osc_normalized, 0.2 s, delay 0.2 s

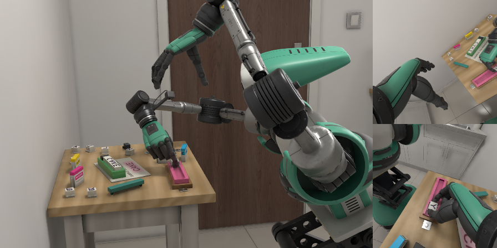R 489 -133 38, -44 -4 -90, -10 100 0, 9, tips 16 30 124, 16 63 125, 7 45 63, -11 43 56, -22 42 51. L 468 90 316, 0 0 -100, -100 0 0, 96, tips 15 12 123, 21 -106 124, 4 -106 125, -13 -107 122, -28 -104 102. Camera 508 1273 501, -4 -97 -24, -100 5 -3

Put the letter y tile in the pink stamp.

[-0.007, 0.032, 0.006, 0.000, 0.000, 0.000, 1.00, -0.004, -0.061, 0.021, -0.013, 0.057, 0.023, 0.000, 0.000, 0.000, 0.000, 0.000, 0.000, 0.000, 0.000, 0.000, 0.000, 0.000, 0.000, 0.000, 0.000, 0.000, -1.00, 0.000, 0.000, 0.000, 0.000, 0.000, 0.000, 0.000, 0.000, 0.000, 0.000, 0.000, 0.000, 0.000, 0.000, 0.000]
